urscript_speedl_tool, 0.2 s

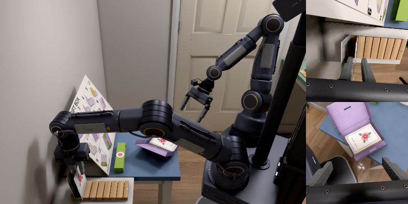R 190 738 998, -45 83 -33, -59 0 81, 110. L -268 754 655, 7 100 0, 100 -7 1, 18. Base. Camera 880, 1 56 83, 100 -1 0

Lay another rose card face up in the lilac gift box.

speedl(in_tool([0.000, 0.000, 0.000, 0.00, 0.00, 0.00]), a=5) # right
rq_move(0) # right
speedl(in_tool([0.000, 0.000, 0.000, 0.00, 0.00, 0.00]), a=5) # left
rq_move(254) # left
set_base([0.000, 0.000, 0.00])
